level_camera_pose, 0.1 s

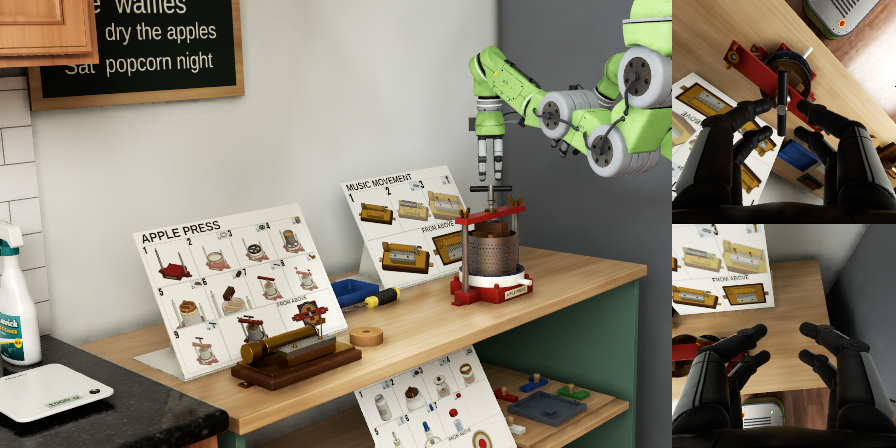R 582 260 2313, -41 77 49, 77 0 64, 35, tips 18 -26 146, 18 25 147, -18 26 147, -18 -25 147. L 355 296 2130, 1 100 4, -14 4 -99, 26, tips 18 21 146, 18 -21 146, -18 -21 146, -18 20 146. Base. Camera 592, -1 19 98, 100 4 0
R645565828459577549577500564035t500500500i500500500m500500500r500500500 L589574782501600504486504401026t500500500i500500500m500500500r500500500 B500500500

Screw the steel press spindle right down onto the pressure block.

R645565828459577549577500564036 L588571782498599510510510401026t500499500
